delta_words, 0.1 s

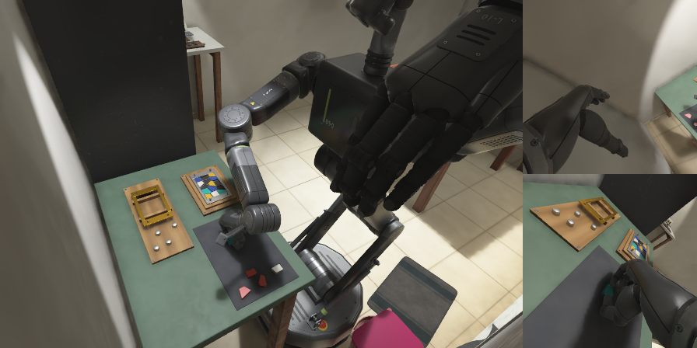R -44 753 573, -2 100 3, -61 -4 79, 9, tips 18 29 106, 18 63 108, 6 44 70, -10 40 62, -21 40 56. L 133 179 229, 0 100 0, 85 0 52, 96, tips 15 12 123, 21 -106 124, 4 -106 125, -13 -107 122, -28 -104 102. Base. Camera 756, 4 65 76, 100 -6 0

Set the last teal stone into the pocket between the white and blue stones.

R down 1 close 9t500503499i501495498m500500497r500500497l500500499 L right 0 B500500500
